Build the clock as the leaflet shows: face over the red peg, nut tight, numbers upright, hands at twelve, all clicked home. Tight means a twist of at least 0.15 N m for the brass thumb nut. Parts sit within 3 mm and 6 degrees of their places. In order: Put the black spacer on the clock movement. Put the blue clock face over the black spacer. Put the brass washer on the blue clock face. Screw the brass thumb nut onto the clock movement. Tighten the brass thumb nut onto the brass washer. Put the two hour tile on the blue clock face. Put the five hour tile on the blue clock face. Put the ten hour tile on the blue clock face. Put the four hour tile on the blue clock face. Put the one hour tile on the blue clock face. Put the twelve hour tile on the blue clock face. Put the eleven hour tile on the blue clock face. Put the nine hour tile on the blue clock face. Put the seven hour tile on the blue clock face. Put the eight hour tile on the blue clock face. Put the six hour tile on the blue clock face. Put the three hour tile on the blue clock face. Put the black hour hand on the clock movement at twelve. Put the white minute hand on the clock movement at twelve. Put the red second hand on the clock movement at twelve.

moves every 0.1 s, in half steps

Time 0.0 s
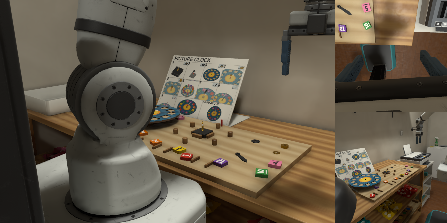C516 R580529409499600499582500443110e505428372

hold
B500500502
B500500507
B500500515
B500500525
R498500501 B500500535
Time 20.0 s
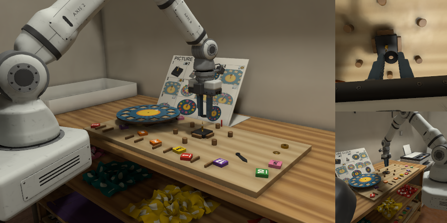C516 R530580508500600499575500434025e474457468

R491522509
hold
R500504500
hold
hold
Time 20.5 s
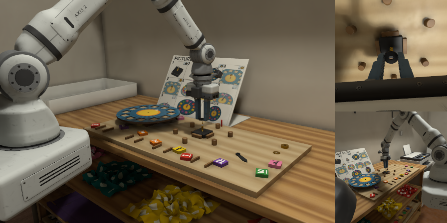C516 R529583509499600500575500434025e474459470

R500502500
R500504500
R503508501
R503510501
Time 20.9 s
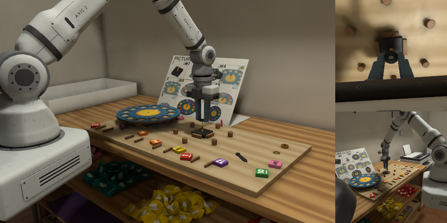C516 R529584509499600500575500434025e475460470

R500512500
R499512498
R499512498
R500512500500502500500
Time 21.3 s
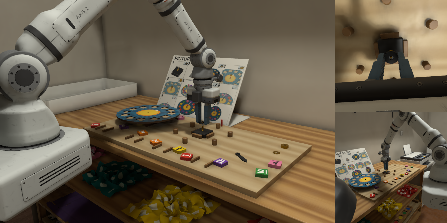C516 R529587509499600500575500434025e476461471

R500510500
R500510500
R500510500
R500512500
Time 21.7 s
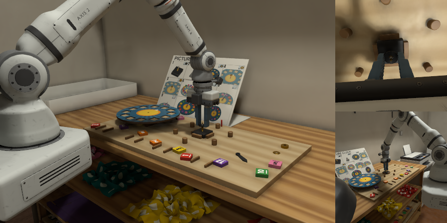C516 R529589509499600500575500433025e477462471

R500512500
R500512500
R500510500
R500510500
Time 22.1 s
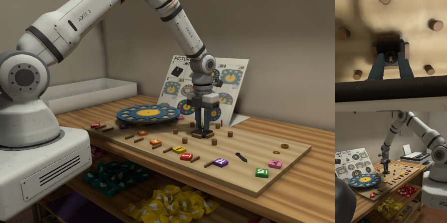C516 R529592509499600500575500433025e478464472

R500510500
R500512500
R500512500
R500512500
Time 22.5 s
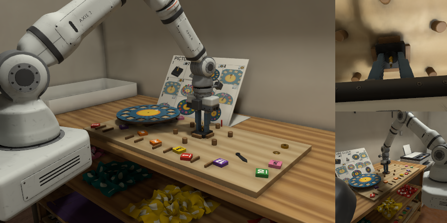C516 R529594509500600500575500433025e479465473

R500500500
hold
hold
hold
hold
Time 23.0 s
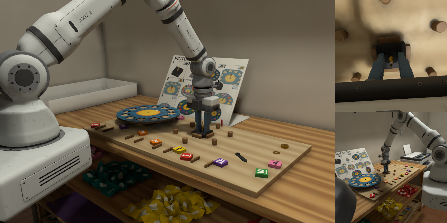C516 R529594509499600500575500433025e479465473

hold
R499500498500500500513
hold
hold
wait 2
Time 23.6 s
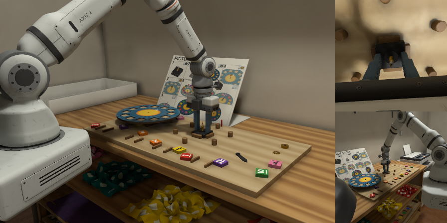C516 R529594509499600500575500433038e478465473

hold
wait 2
R500476500
R499448503500498500500
R494414510502492499500
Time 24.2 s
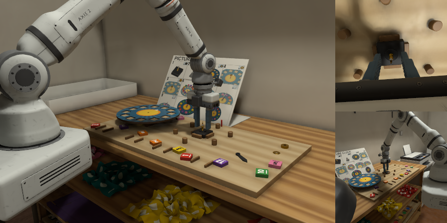C516 R529589509500600500575500434038e477462471

R484400525500482500470
R463428561500458500500
R444470599499434498500
R434498618497422499500
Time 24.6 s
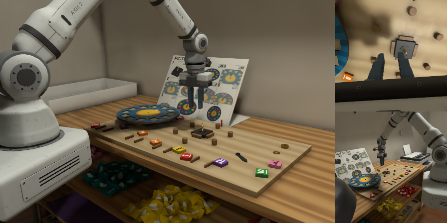C516 R522575521500600500591500458021e468456474

R433500619498418501500
R433500616501418502500
R433500616503420501500
R433500619502420499500
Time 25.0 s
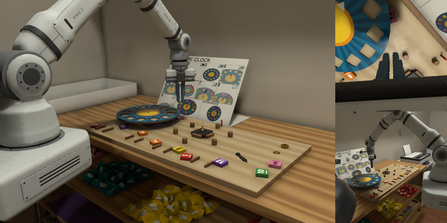C516 R508575546500600500599500516006e461461486

R433500616500420500500
R437502610500424500500
R444506597502434499500
R460524569502452499500
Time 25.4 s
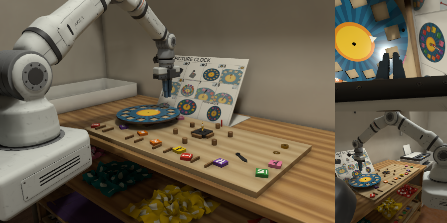C516 R495575569500600499575500566006e454470499

R476544540501472502500
R491544516501488502500
R497532504
R502514499
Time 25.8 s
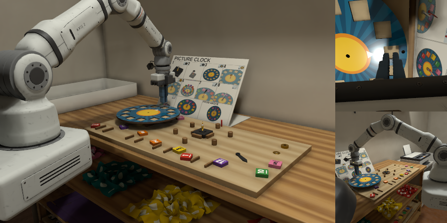C516 R492584575500600500566501575006e454477503

R502504499
hold
hold
hold
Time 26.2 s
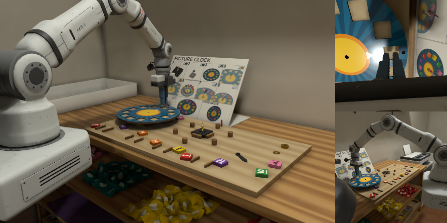C516 R492584575500600500566500575006e454477504

hold
R502510499
R504520498
R504522498
R500516500
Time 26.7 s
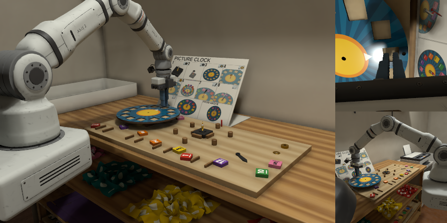C516 R492587574500600500566500575006e455479504

R500512500
R500510500500500500520
R500508500
R500504500
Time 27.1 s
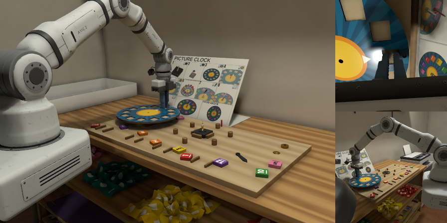C516 R492590575500600500566500575012e455481505

hold
hold
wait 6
R500486500
R502466499
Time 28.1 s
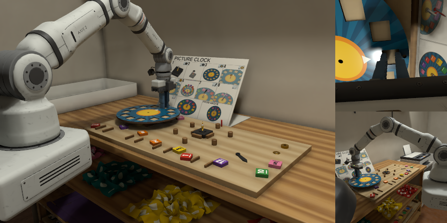C516 R492589575500600500566500575015e455480505

R509440491
R521430480
R547450456
R570480437
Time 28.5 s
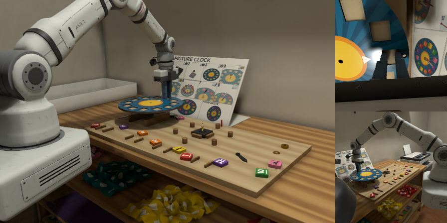C516 R497578570500600500566500575015e456473499

R584496424
R584496424
R582496425
R582498425
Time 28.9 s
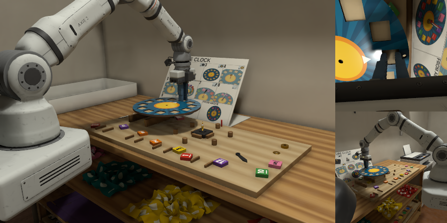C516 R515577555500600501566500575015e465470491

R585498426
R583498427
R578498430
R569498435
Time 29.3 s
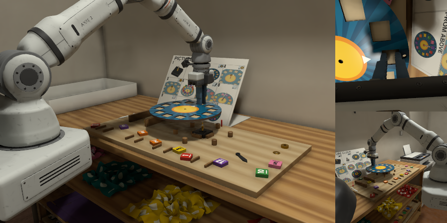C516 R533577539500600501566500575015e474470484

R561500444
R551502452
R540510465
R526516477
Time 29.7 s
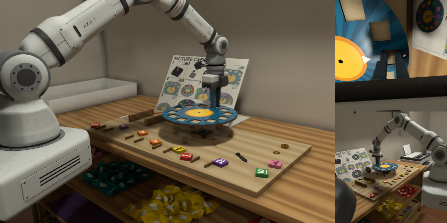C516 R544578529500600501566500575015e480472479

R514520488
R504516495
R501508497
R499500498
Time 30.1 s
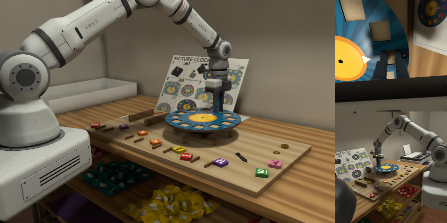C516 R546582528500600501566500575015e482475479

hold
hold
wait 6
R499502498
R499506498
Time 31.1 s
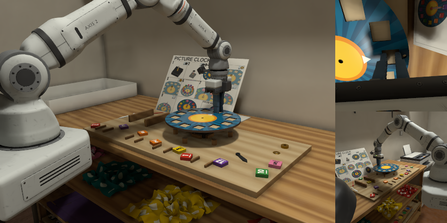C516 R546583528500600501566500575015e482475479

R500510500
R500510500
R499510498
R499510498
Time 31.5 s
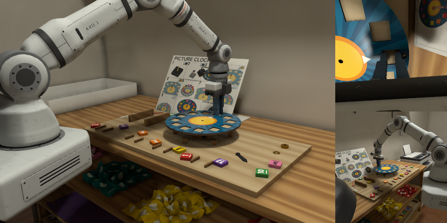C516 R546585528500600501566500575015e483476479

R499510498
R500508500
R499508498
R499508498
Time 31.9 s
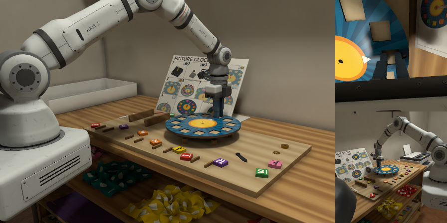C516 R546587528500600501566500575015e483477479

R499510498
R500510500
R500510500
R500508500
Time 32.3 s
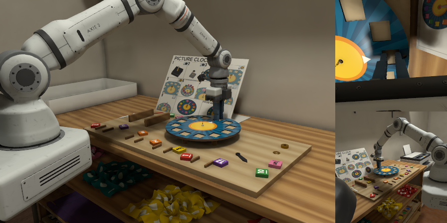C516 R546590528500600501566500575015e484479480

R499508498
R499508498
R500512500
R500510500
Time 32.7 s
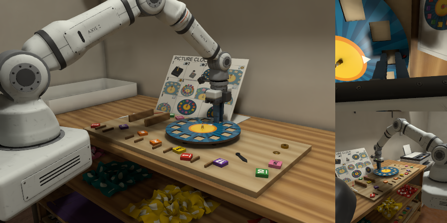C516 R546592528499600500566500575015e484480480

hold
hold
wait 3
R500500500502502499493
hold
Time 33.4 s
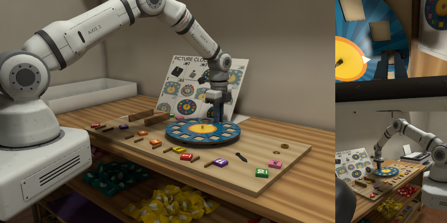C516 R546593528499600500567500574007e485481481

hold
hold
hold
R499490498
R499484498
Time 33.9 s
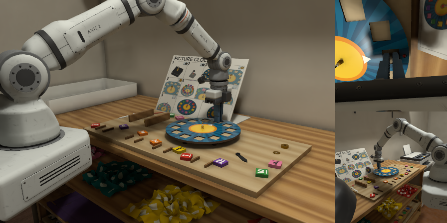C516 R546591527500600501567500574005e484480480

R500486500
hold
hold
hold
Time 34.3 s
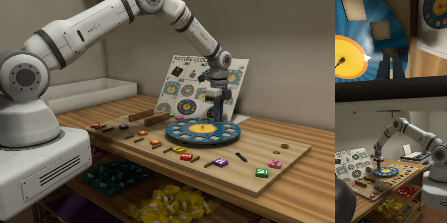C516 R546590528500600501567500574005e484479480

R506482490
R514466476500500500527
R535470442
R551486410
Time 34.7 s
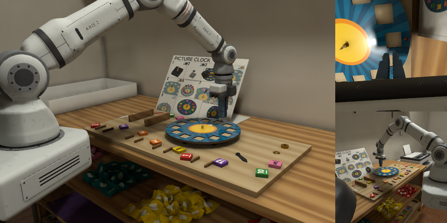C516 R551585519500600501567500574010e485476476

R562496393
R566498391
R566500391
R567500388
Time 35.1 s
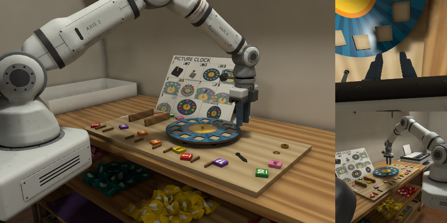C516 R564585496499600501567500574032e492476464

R567500388497500499500
R563500390
R559500399
R553504409
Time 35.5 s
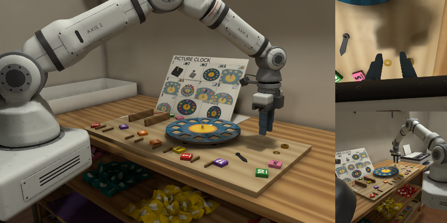C516 R577585474499600500567500574032e499479452

R541518434499498498500
R527534458
R512536480
R503526494
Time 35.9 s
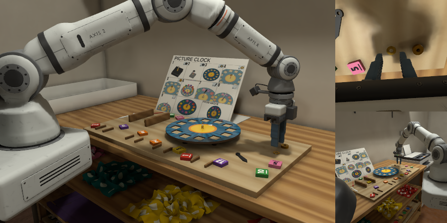C516 R582592466500600500566500575032e503485447

R500512500
hold
R500500500
hold
R500502500
R500516500
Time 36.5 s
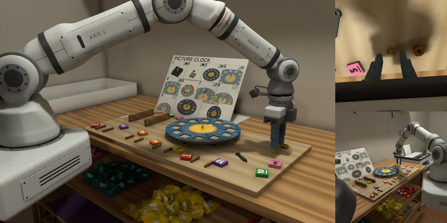C516 R582593466500600500566500575032e504486447

R498528501
R498530501
R498520501
R500508500
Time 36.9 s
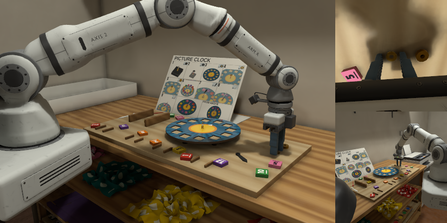C516 R582598466500600500566500575032e505489448

hold
R500500500500500500481
hold
hold
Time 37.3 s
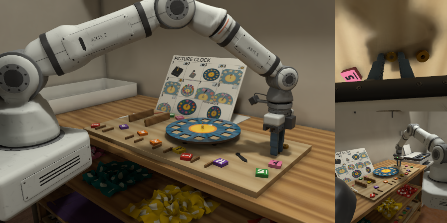C516 R582598466500600500566500575026e505490448

hold
hold
hold
R500480500
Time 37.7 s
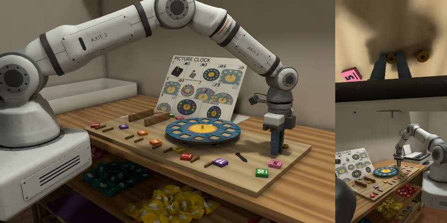C516 R582598466500600500566500575020e505490448

R500454500500500500490
R496418502
R488402507
R458422532500492500500
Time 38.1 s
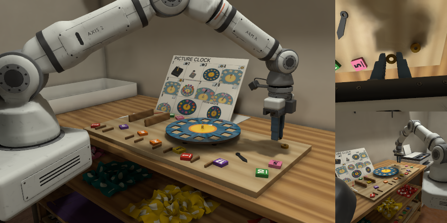C516 R581584467500600500566500575020e501480447

R425458559501486502500
R407484576500482500500
R403494578500480500500
R403500576501480502500
